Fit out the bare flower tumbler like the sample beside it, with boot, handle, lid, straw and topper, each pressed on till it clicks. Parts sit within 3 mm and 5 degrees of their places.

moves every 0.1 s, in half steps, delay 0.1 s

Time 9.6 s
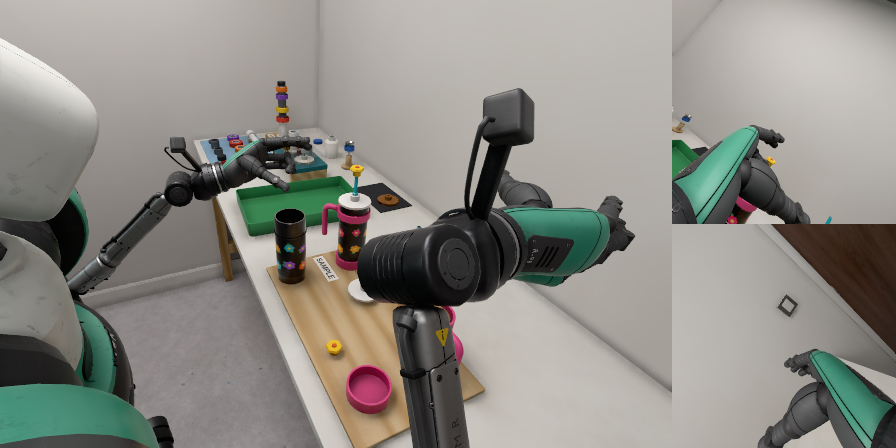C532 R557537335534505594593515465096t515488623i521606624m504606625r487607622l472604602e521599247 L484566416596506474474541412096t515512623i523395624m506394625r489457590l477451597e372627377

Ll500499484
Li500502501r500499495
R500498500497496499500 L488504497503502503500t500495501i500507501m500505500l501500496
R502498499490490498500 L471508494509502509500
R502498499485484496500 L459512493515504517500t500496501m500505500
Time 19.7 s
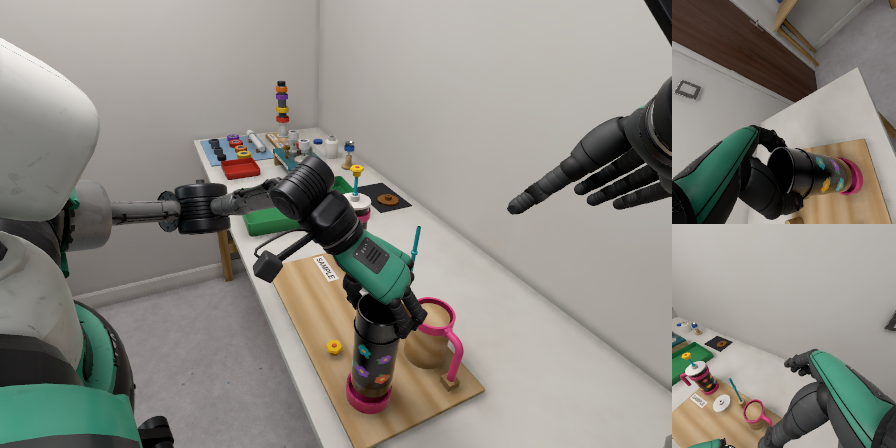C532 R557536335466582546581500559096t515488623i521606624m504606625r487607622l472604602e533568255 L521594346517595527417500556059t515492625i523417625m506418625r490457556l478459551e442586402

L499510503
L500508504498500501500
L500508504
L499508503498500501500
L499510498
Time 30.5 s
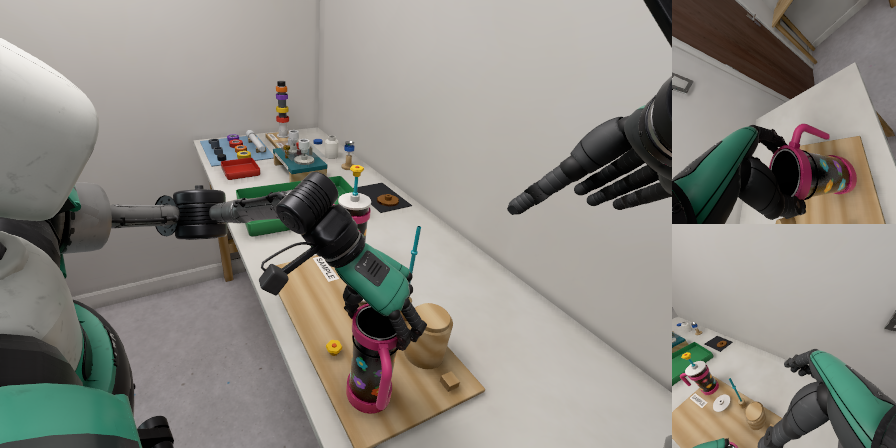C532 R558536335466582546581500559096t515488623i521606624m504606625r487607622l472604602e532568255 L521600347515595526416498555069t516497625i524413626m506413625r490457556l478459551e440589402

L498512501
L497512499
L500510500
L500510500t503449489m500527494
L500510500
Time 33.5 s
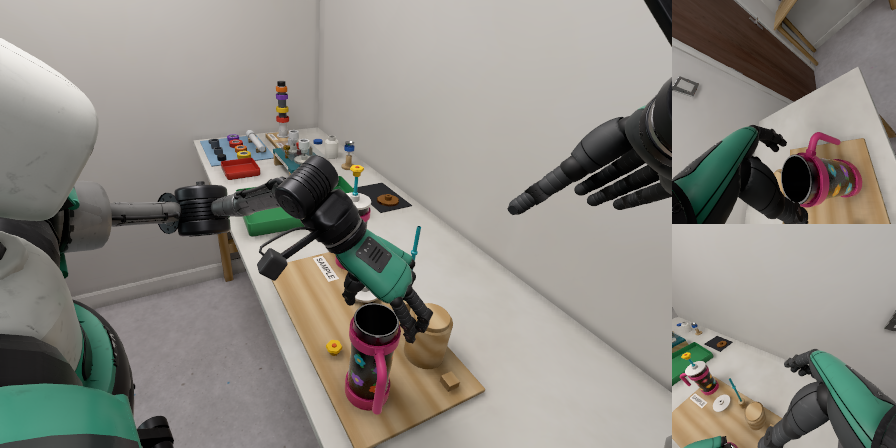C532 R558536335466582546581500559096t515488623i521606624m504606625r487607622l472604602e532568255 L521594347515595526416498555091t515508624i524401626m505401625r490457559l478460552e442586401

L500498500r500499503
Lr500499503l501501504
Lr500500502l500500502
L500490504t500496500i500505500m500506500r500501502
L500474515t500490500i500511500m500511500
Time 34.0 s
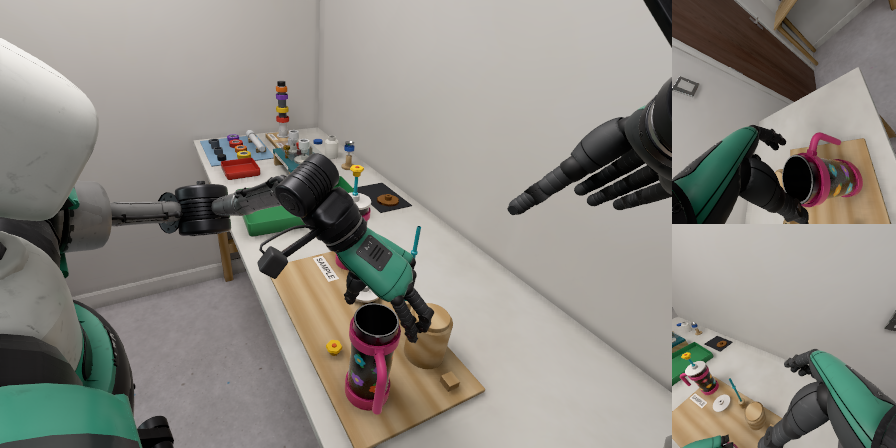C532 R558537335466582546581500559096t515488623i521606624m504606625r487607622l472604602e532568255 L522594347515595526416498555092t515507625i524400625m506400625r490459565l479461559e442586401

L501474539498500501500t500490500i500511500m500512500
L502492567496500502500t500491499i500511500m500512500
L504512589496500502500t500491499i500511500m500512500
L503526596497500503500t500490500i500511500m500512500
L503536596495500504500t500489500i500504500m500505500
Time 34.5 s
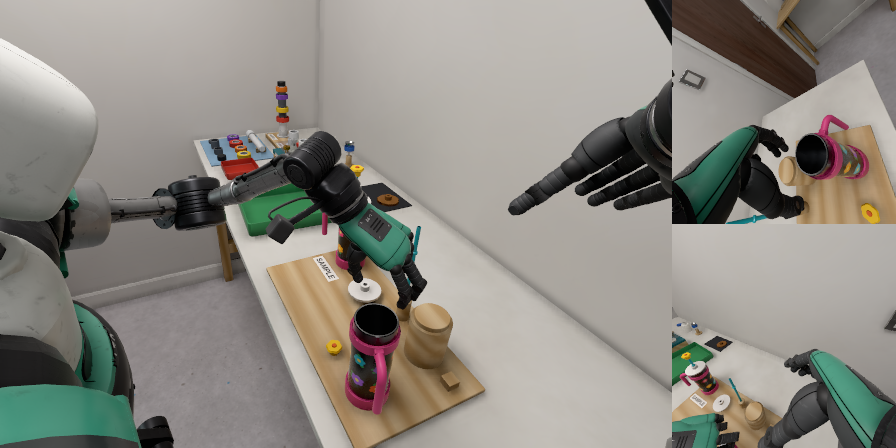C532 R558536335466582546581500559096t515488623i521606624m504606625r487607622l472604602e532568255 L522591360514596524417499555061t515493624i524417626m506417625r490460566l478461560e437585406

L501542592t500496500i500504500m500504500
L502546590496500502500t500497500
L502548590496500502500t500498500
L501550588496500502500t501484498i499508499m500508498r500500498l501500498
L503552587496498502500t500498500i500502500m500501500r500500501l501500500
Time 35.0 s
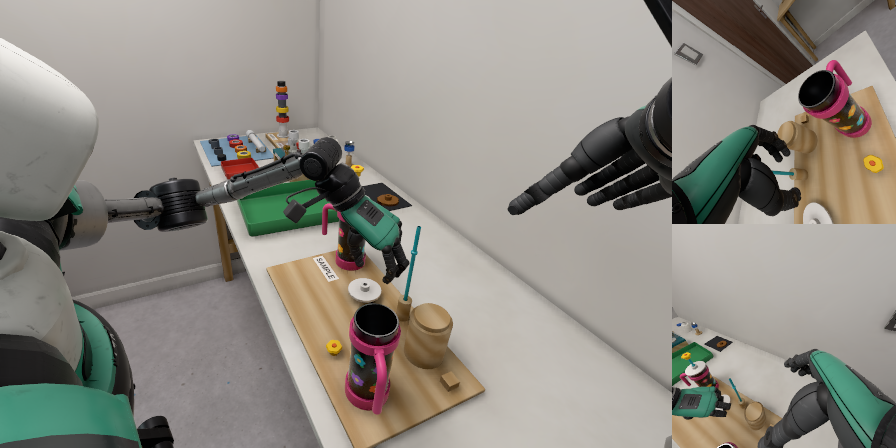C532 R558537335466582546581500559096t515488623i521606624m504606625r487607622l472604602e532568255 L523603385512597521417498555044t515484624i524424626m506425625r490460566l478461560e426590411

L503558582i500499500m500498500r500500501
L500562577499500503500r500500501l500500501
L500566566
L499568551498500501500
L499562531
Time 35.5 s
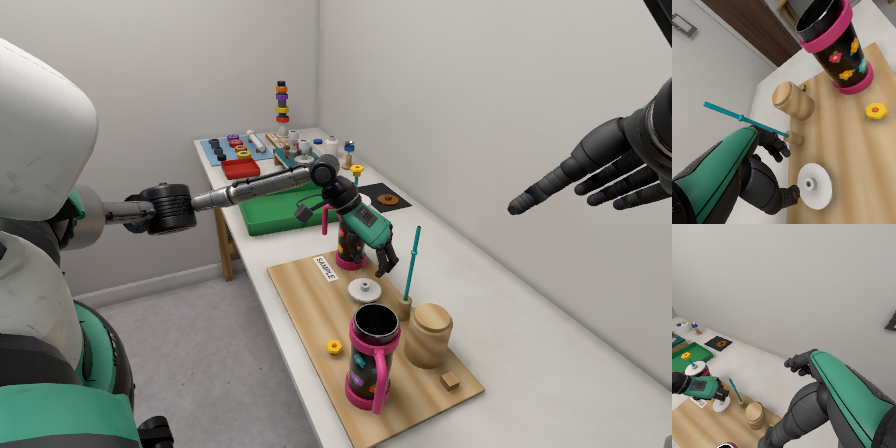C532 R558537335466582546581500559096t515488623i521606624m504606625r487607622l472604602e532568255 L523619406510598518417498555042t515481624i524425626m506425625r490460566l479461560e420593412

L500546513
L501528502
L499512498
hold
hold
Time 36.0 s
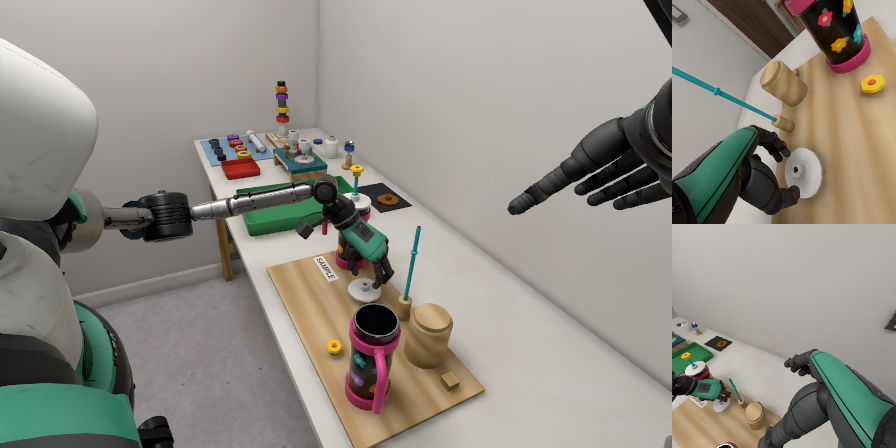C532 R558537335466582546581500559096t515488623i521606624m504606625r487607622l472604602e532568255 L523630411509598518417498555042t515482624i524425626m506424625r490460566l479461560e419597411

L500500500
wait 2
L498512496499500498500t500494500i500505500m500504500
L499524494
L498522496499500498500t500494500i500505500m500504500
L499512498t500495500i500506500m500504500
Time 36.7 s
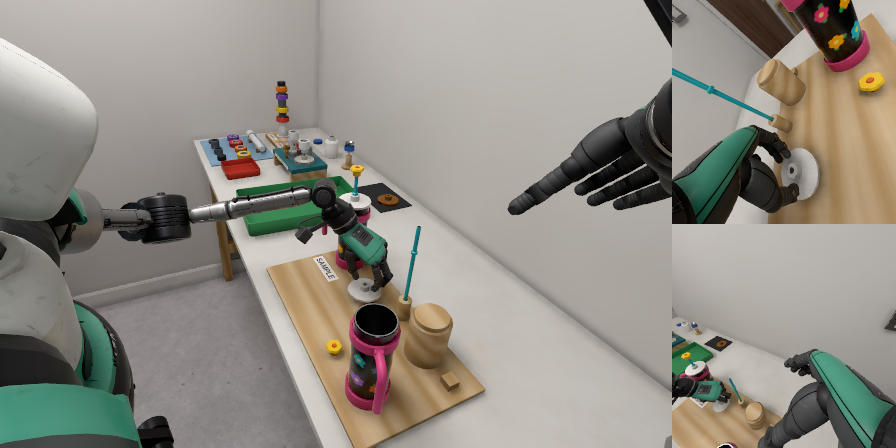C532 R558537335466582546581500559096t515488623i521606624m504606625r487607622l472604602e532568255 L523632410510598518417499555035t515477625i524429626m506427625r490460566l479461560e418598410

Lt500496500i500505500m500504500
Lt500496500i500506500m500504500
Lt500496500i500506500m500504500
Lt500495500i500506500m500504500
Lt500496500i500506500m500504500
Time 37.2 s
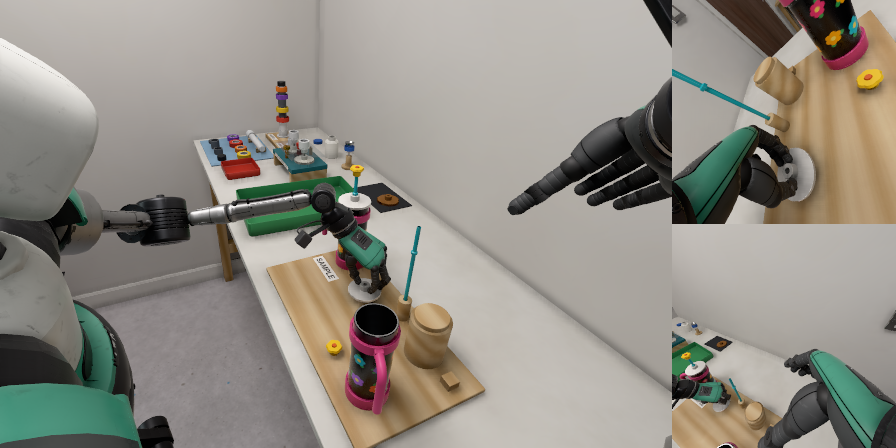C532 R558537335466582546581500559096t515488623i521606624m504606625r487607622l472604602e532568255 L523634410511598517417500555021t515471625i524437626m506433625r490460566l479461560e418599410

Lt500500499i500501499m500504500
Lt500501499m500504500
Lm500504500
Lm500504500
Li500499500m500504500
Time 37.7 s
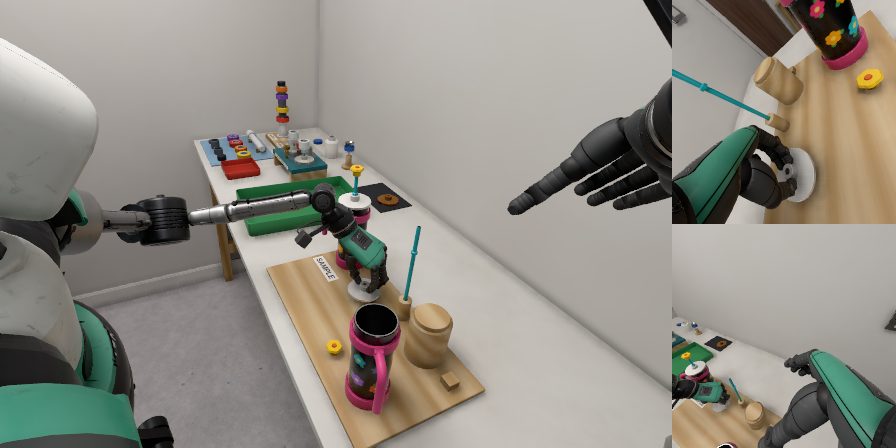C532 R558537335466582546581500559096t515488623i521606624m504606625r487607622l472604602e532568255 L523634410511598517417499555018t515472624i524439625m506440625r490460566l479461560e418599410

Lm500505500
Lt501495499i500501500m500501499
Lt501490498i499504499m500502498r500500497l500500498
Lt501489498m500502498l501500497
Lt500490498i499504499m500505498r500500497
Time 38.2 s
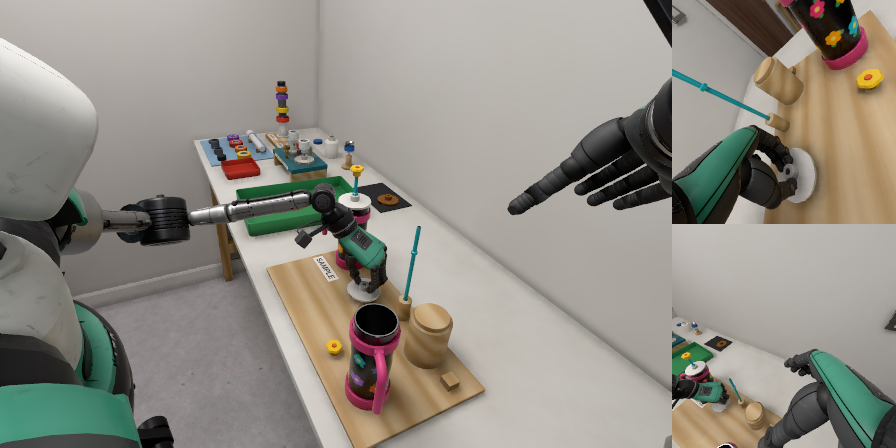C532 R558537335466582546581500559096t515488623i521606624m504606625r487607622l472604602e532568255 L523634410511598517417500555015t515470624i524439625m506442625r490460565l479461559e418599410

Lt500489497i499506498m500506497r500500497l501499497
Lt500488496i499507498m499507497r500500497
Lr500500497l500500498
Lt500487496i499508498m499508497r500500497l500500498
L499496498i499507498m500507497l500500498
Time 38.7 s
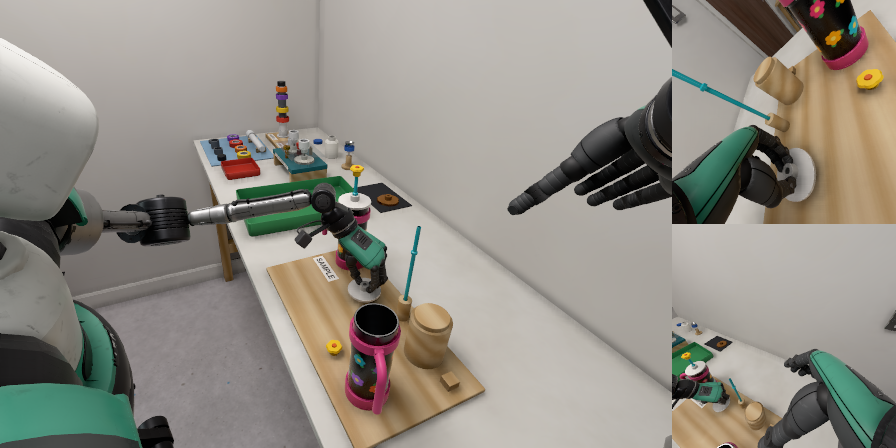C532 R558537335466582546581500559096t515488623i521606624m504606625r487607622l472604602e532568255 L523634410511598517417500555013t515469624i523439625m506442625r490460560l479460554e418599410

L499486498r500499497l500499498
L500470500e502484508
L500448496
L499430489r499499499l500499499
L498418477499500498500
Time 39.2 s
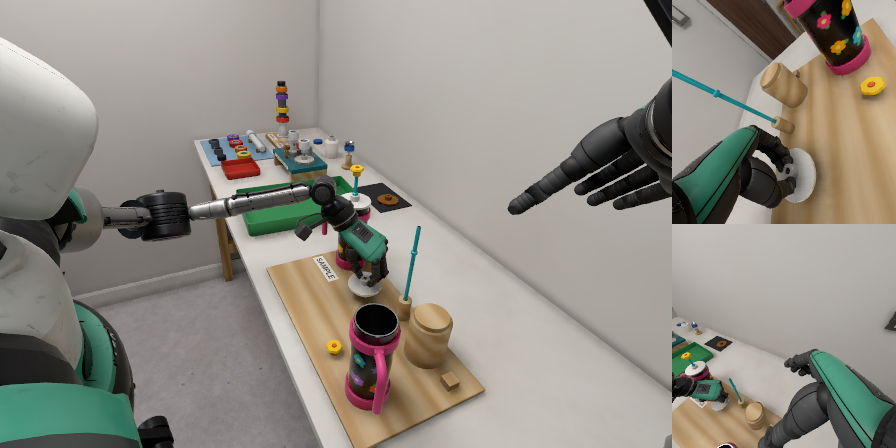C532 R558537336466582546581500559096t515488623i521606624m504606625r487607622l472604602e532568255 L523628409511598517417500555013t515469624i524440625m506442625r490459557l479459552e418596412

L498410463
L496414449498500496500r500498499
L496420438496502495500
L495430427496502495500t501485496i499507498
L494436421496500495500t501486496
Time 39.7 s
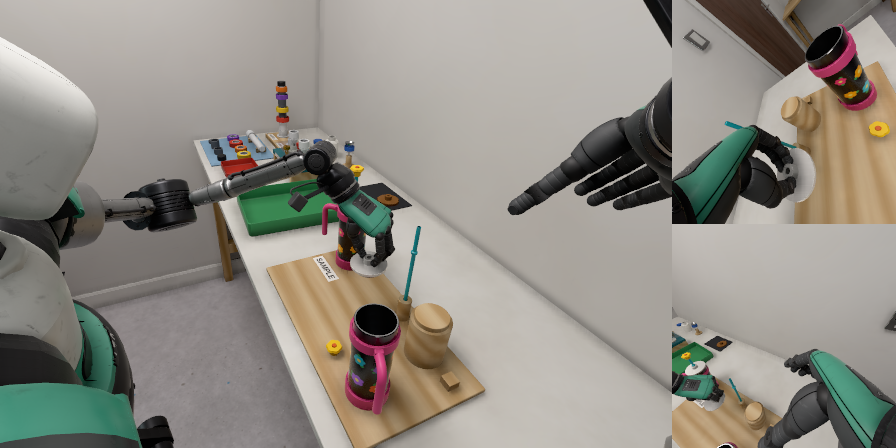C532 R558537335466582546581500559096t515488623i521606624m504606625r487607622l472604602e532568255 L522606398514598516417503555013t515469624i524440625m506442625r490457556l478458551e421591413

L494446417496500495500
L495450412495500494500
L493458409495500494500
L495460408495500494500
L494462406496500495500
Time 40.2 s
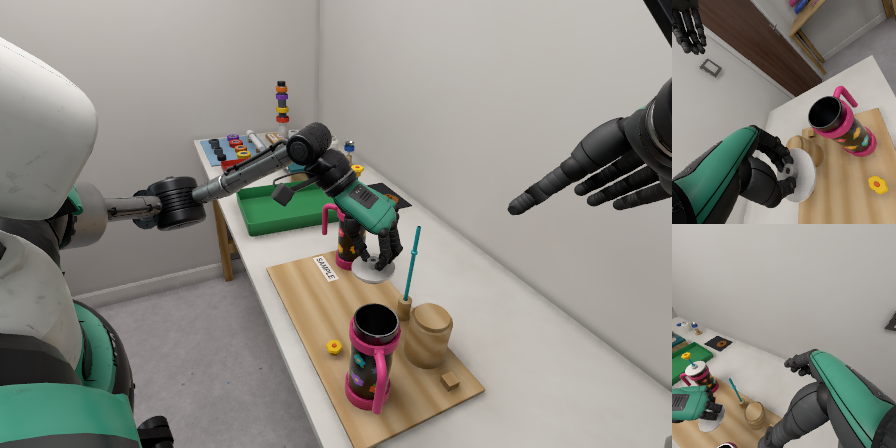C532 R558537335466582546581500559096t515488623i521606624m504606625r487607622l472604602e532568255 L521591375519597512417510555013t515469624i524440625m506442625r490457556l478458551e426589411

L494464406497500495500
L495474412497500493500e532492483
L495486423495502494500e526496484
L495506452
L498520481
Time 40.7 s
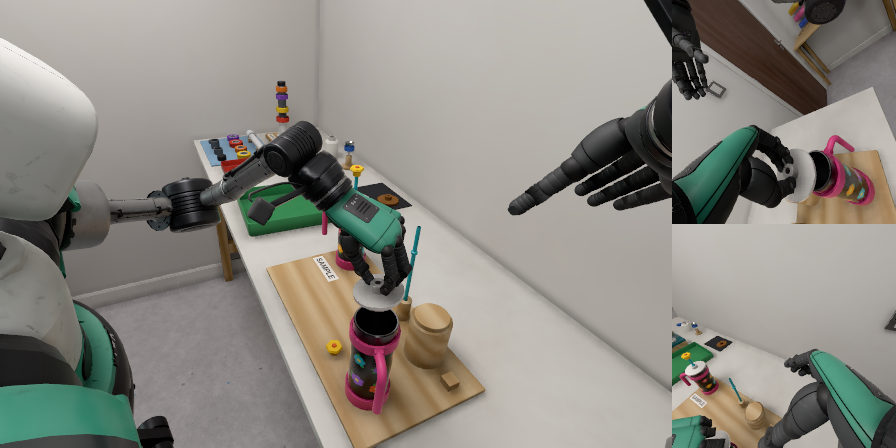C532 R558537335466582546581500559096t515488623i521606624m504606625r487607622l472604602e532568255 L520584352525597509418516555013t515469624i524440625m506442625r490457556l478458551e435587407

L498518496
L500508500
L500502500
hold
hold
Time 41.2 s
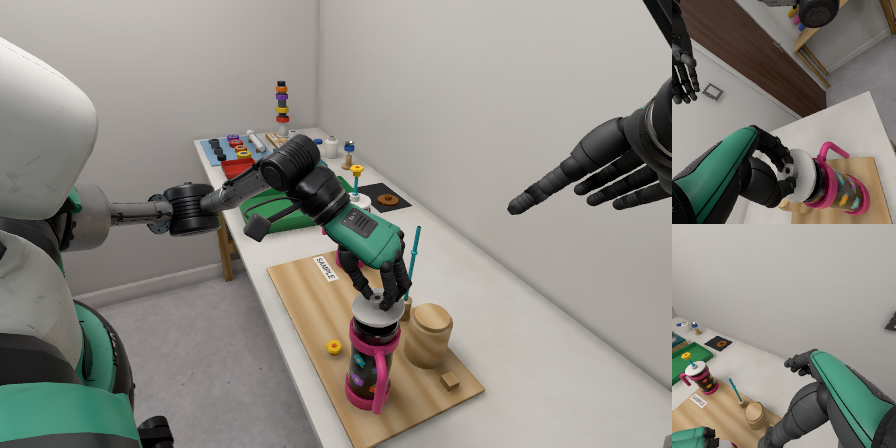C532 R558537336466582546581500559096t515488623i521606624m504606625r487607622l472604602e532568255 L520587349525597508418517555013t515469624i524440625m506442625r490457556l478458551e435589406

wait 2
L501504502497498499500
L501508502
L501510502496500500500
L501510502495502498500
L501510502
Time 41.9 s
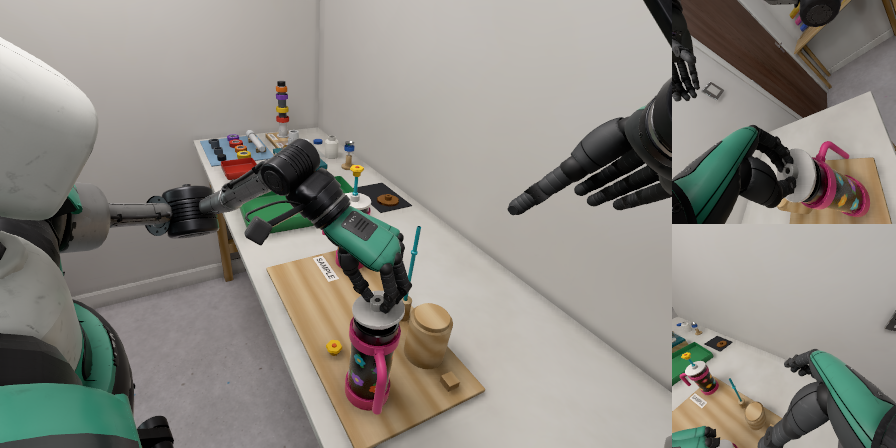C532 R558537335466582546581500559096t515488623i521606624m504606625r487607622l472604602e532568255 L520589349525597506418518554013t515469624i524440625m506442625r490457556l478458551e434590406

L499508503
L495506503
L493502503
L495500503502500504500
L498502501503500507500
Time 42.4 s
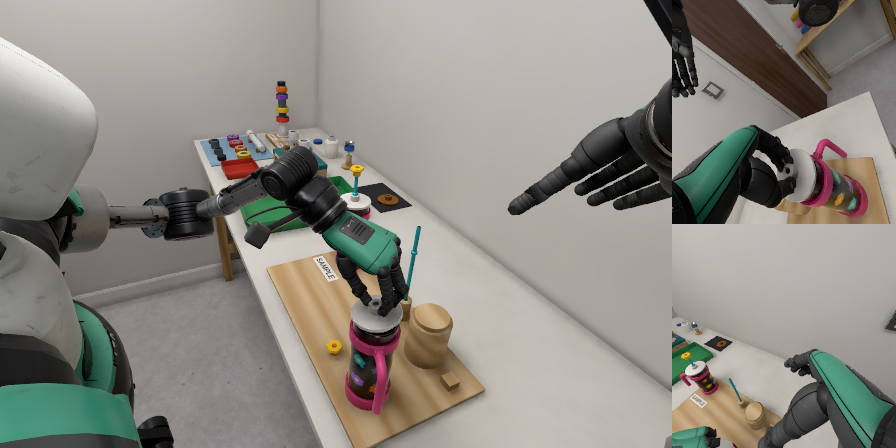C532 R558537335466582546581500559096t515488623i521606624m504606625r487607622l472604602e532568255 L519591350526596504418520554013t515469624i524440625m506442625r490457556l478458551e432592406

L504504498505500511500
L506506495509500514500
L508506494511500515500
L508506494510500513500
L505506496507500510500
